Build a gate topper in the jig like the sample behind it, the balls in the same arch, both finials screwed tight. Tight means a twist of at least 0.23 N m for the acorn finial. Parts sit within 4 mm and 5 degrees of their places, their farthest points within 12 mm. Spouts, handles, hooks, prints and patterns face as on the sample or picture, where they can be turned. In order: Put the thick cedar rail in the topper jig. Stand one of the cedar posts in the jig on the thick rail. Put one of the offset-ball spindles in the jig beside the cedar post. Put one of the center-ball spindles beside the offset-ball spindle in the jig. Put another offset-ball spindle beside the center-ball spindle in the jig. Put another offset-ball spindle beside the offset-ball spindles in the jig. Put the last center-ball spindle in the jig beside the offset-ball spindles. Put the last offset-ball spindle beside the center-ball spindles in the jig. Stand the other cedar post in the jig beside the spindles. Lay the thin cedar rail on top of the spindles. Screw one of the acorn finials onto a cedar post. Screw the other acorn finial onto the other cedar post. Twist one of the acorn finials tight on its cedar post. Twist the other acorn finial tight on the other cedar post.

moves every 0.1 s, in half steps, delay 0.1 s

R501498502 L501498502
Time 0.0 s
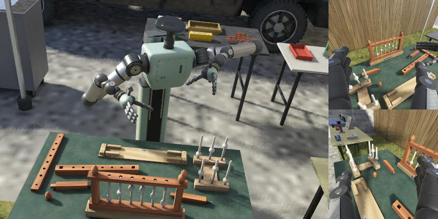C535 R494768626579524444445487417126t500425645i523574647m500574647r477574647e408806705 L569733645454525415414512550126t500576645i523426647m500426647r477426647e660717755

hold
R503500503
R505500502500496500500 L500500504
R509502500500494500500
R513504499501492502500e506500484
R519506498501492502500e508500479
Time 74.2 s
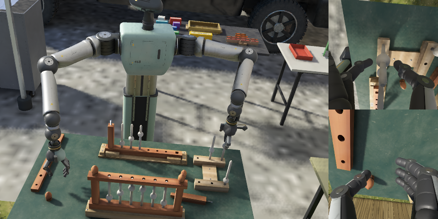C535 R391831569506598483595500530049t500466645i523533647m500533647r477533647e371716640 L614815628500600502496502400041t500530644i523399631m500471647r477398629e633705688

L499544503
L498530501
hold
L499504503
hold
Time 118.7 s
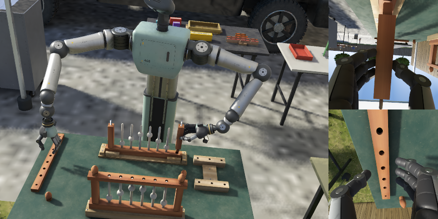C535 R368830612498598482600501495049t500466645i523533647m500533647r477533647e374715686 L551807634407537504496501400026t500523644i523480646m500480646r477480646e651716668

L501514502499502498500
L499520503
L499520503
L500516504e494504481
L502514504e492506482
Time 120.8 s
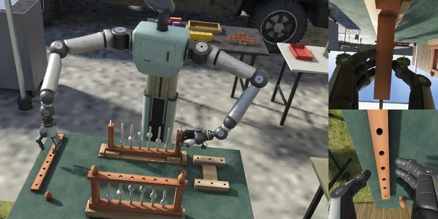C535 R368830612498598482600501495049t500466645i523533647m500533647r477533647e374716685 L551818635407537505495500400026t500523644i523480646m500480646r477480646e647722660

R501510497 L503514501t500477491i500513496m500513496r500514496
R500524496 L503512503t500492498i500505499m500504499r500505499
R499538494 L503510501t500501500i500500501m500499500r500499500
R499544494 L503508501i500499500
R499546494 L501504502t500501500
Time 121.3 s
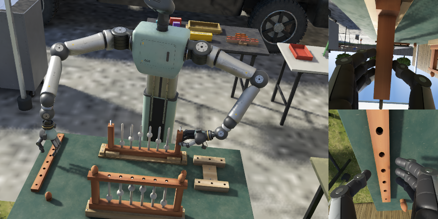C535 R368837611498598482600501495049t500466645i523533647m500533647r477533647e376720682 L551818634407537505495501400029t500525644i523478647m500478646r477479647e647722660

R499540494 L501498502i500500499m500499500r500500499
R500530496 L501496502t500503500i500498500m500498500r500498500
R500520500500500500500 L503494503t500507500i500492500m500492500r500492500
R500510500 L512490503t500508500m500493500r500491500
L527486501t500504500i500495500r500494500
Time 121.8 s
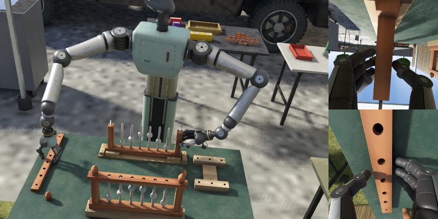C535 R367846609498598482600501495049t500466645i523533647m500533647r477533647e379725678 L552818634408538505495501400038t500529644i523473647m500473646r477474647e648721661

L544482500
L555478500t500500501
L546480501
L531486502
L515492500
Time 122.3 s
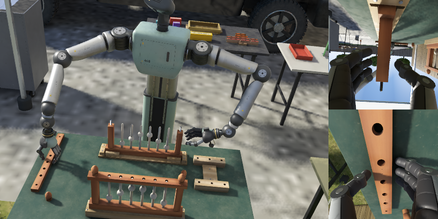C535 R367846609498598482600501495049t500466645i523533647m500533647r477533647e379725678 L563813634408538505495501400044t500532645i523470647m500470646r477470647e651715669

hold
hold
hold
hold
hold
hold
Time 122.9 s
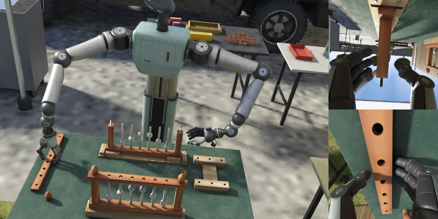C535 R367846609498598482600501495049t500466645i523533647m500533647r477533647e379725678 L564813634408538505495501400044t500532645i523470647m500470646r477470647e651715669

L500500504
hold
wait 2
Rt500503500i500497500m500496500r500496500 L521498497
R501500502t500505500i500495500m500495500r500495500 L544498491
R501500502i500495500m500495500r500495500 L572500486
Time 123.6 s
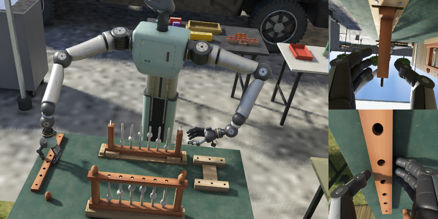C535 R367846609498598482600501495046t500467645i523531647m500531647r477531647e379725678 L567813633408538505495501400044t500532645i523470647m500470646r477470647e652715670

Rt500505500i500495500m500495500r500495500 L593500483
Rt500505500i500495500m500495500r500495500 L601498482
Rt500505500i500495500m500495500r500495500 L597498482
Rt500500501i500495500m500495500r500495500 L577500486
Rt500506498i500497499m500497499r500497499 L551500491
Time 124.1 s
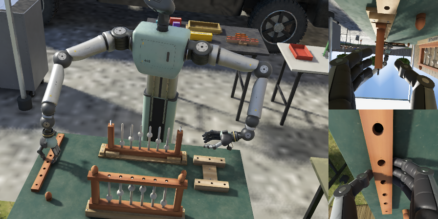C535 R367846609498598482600501495035t500472645i523525647m500525647r477525647e379726678 L591813628408538505495501400044t500532645i523470647m500470646r477470647e652713672

Rt500519493i500492497m500491497r500492497 L523498497
Rt500530487i500487495m500486495r500486495
Rt500532486i500484495m500483495r500484495 L499498503
R499496503i500483495r500483495
R499478503m500483494
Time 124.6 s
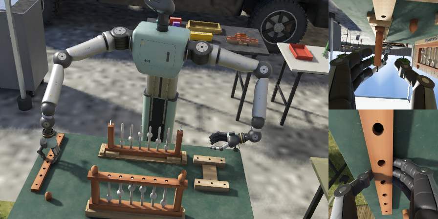C535 R367846609498598482600501495032t500474644i523524646m500524647r477524646e379726678 L596813627408538505495501400044t500532645i523470647m500470646r477470647e652714671

R501456502
R503428501
R503406503500498500500e479442522
R511392504500496500500
R522392506502492499500
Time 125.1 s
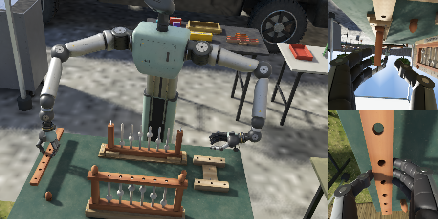C535 R368829609498598482600501496032t500474644i523524646m500524646r477524646e374713685 L596813627408538505495501400044t500532645i523470647m500470646r477470647e652714671

R534398509502488499500
R543402509503484501500
R557412514503480501500
R570418515503478501500
R577430516504474500500
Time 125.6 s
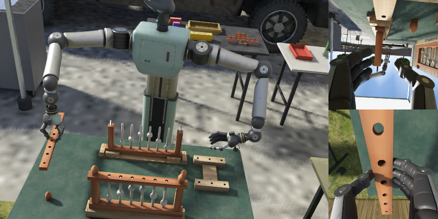C535 R380804612500599483600502510032t500474644i523524646m500524646r477524646e371703692 L596813627408538505495501400044t500532645i523470647m500470646r477470647e652714671

R586436517504470500500e505470491
R592448521504468500500e507472486
R597456521502466499500e507476486
R599464522502466499500e513480475
R599468522502466499500
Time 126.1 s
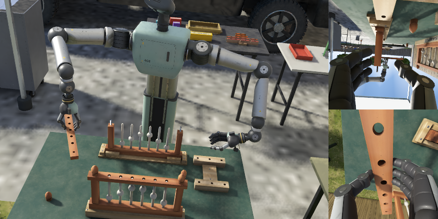C535 R404789616504599486593502538032t500474644i523524646m500524646r477524646e372697689 L596813627408538505495501400044t500532645i523470647m500470646r477470647e652714671

R602470523504464498500
R600472524504464498500
R602472523502464499500
R602470523502464499500e529472452
R599470522501464497500
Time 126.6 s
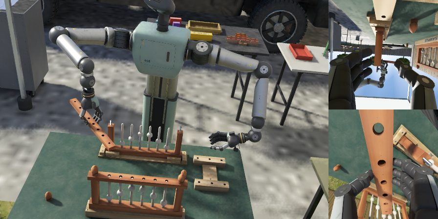C535 R432782622507599490575501566032t500474644i523524646m500524646r477524646e378691678 L596813627408538505495501400044t500532645i523470647m500470646r477470647e652714671

R602470523501464497500
R602472523501464497500
R597472523499466498500
R599472522498466496500e552472449
R600472524500464496500
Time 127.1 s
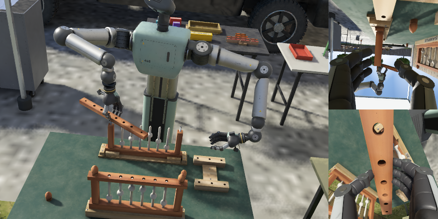C535 R459775627511599494550500587032t500474644i523524646m500524646r477524646e390685664 L596813627408538505495501400044t500532645i523470647m500470646r477470647e652714672

R600470524500464496500
R600472524498464496500
R600478524498464496500
R595490522498466496500
R579510520498472496500e565500458
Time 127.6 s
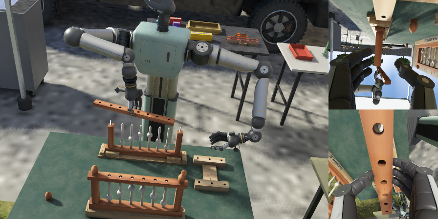C535 R487768632515599497518500598032t500474644i523524646m500524646r477524646e409680650 L596813627408538505495501400044t500532645i523470647m500470646r477470647e652714672

R559530515498480496500e551512467
R535548511498488496500
R518556507499492498500
R504552505
R499540503
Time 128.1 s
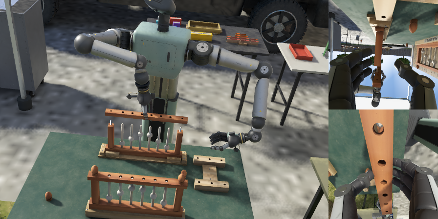C535 R499779635516599499503500600032t500474644i523524646m500524646r477524646e418687643 L596813627408538505495501400044t500532645i523470647m500470646r477470647e652714672

R497522503
hold
R499498503
hold
hold
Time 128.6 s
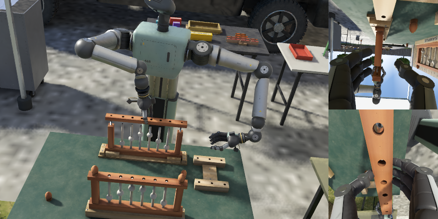C535 R499784635517599499503501600032t500474644i523524646m500524646r477524646e418689642 L596813627408538505495501400044t500532645i523470647m500470646r477470647e652714672

hold
R496498502
L496498502
R497498503
R497498503
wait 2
R498506505502500499500
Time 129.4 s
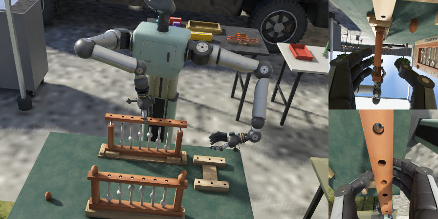C535 R499784635517599499503501600032t500474644i523524646m500524646r477524646e418689642 L596813627408538505495501400044t500532645i523470647m500470646r477470647e652714672

R498512505
R497514503
R497512503
R499510503
R499508503500500500500
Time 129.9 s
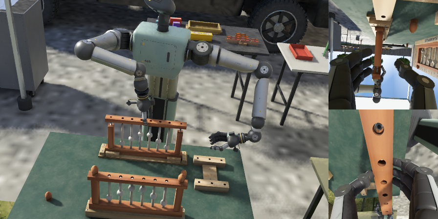C535 R499787635517599500504500600032t500474644i523524646m500524646r477524646e418692642 L596813627408538505495501400044t500532645i523470647m500470646r477470647e652714672

R499506503
hold
hold
hold
R497504503
R497510503
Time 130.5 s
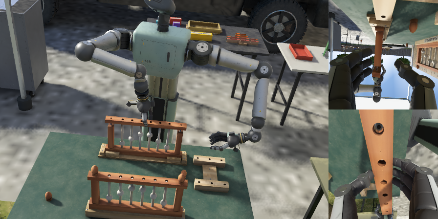C535 R499788635517599500503499600032t500474644i523524646m500524646r477524646e418693642 L596813627408538505495501400044t500532645i523470647m500470646r477470647e652714672

R499512503
R499512503
R499514503
R499516503
R497518503
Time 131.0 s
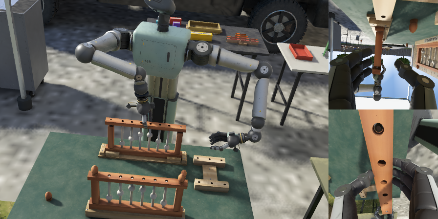C535 R499792635517599500503500600032t500474644i523524646m500524646r477524646e418695641 L596813627408538505495501400044t500532645i523470647m500470646r477470647e652714672

R497516503
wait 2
Rt500523491i500487496m500487496r500487496
R499502503t500508498i500496499m500495499r500495499
Rt500499500i500501500m500501500r500501500
hold
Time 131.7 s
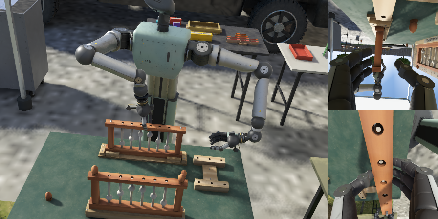C535 R499795635517599500503499600035t500472644i523525646m500525646r477525647e418697641 L596813627408538505495501400044t500532645i523470647m500470646r477470647e652714672

Ri500501500m500501500r500501500
R497500503t500499500i500501500m500501500r500501500
Rt500498500i500503500m500503500r500503500
R497496503t500493500i500507500m500508500r500508500
R496486502t500492500m500507500r500507500e503484501
R495474502
R490460502t500498501
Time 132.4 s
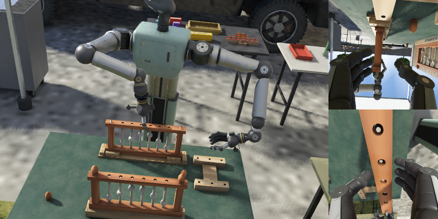C535 R498792635517599500504500600050t500465644i523532646m500532647r477532647e418694641 L596813627408538505495501400044t500532645i523470647m500470646r477470647e652714671

R488450503i500501500 L499498503
R492454501
R495468502t500501500
R496484502
hold
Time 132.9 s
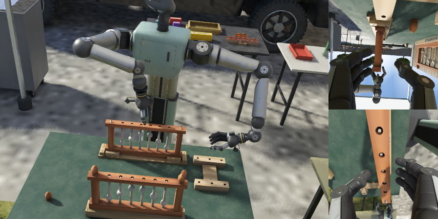C535 R497783635517599500504499600050t500465645i523533646m500533647r477533647e415688644 L596813627408538505495501400044t500532645i523470647m500470646r477470647e652714671

hold
hold
Ri500501500
Rt500494502i500511502m500506502r500510502
Rt500481504i500529502m500519503r500529501
Rt500468502i500548495m500532501r500549494
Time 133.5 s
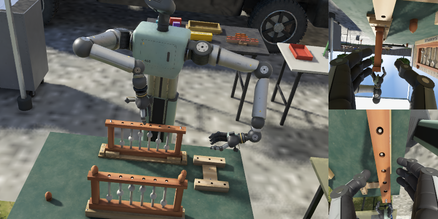C535 R497783635517599500504499600063t500459647i523544649m500540649r477544649e415688644 L596813627408538505495501400044t500532645i523470647m500470646r477470647e652714671

Rt500469499i500555483m500533498r500550487
Rt500475496i500536485m500523497r500535486
Rt500484496i500520488r500519489
Ri500510493r500510493
Rt500496499i500507495r500507495
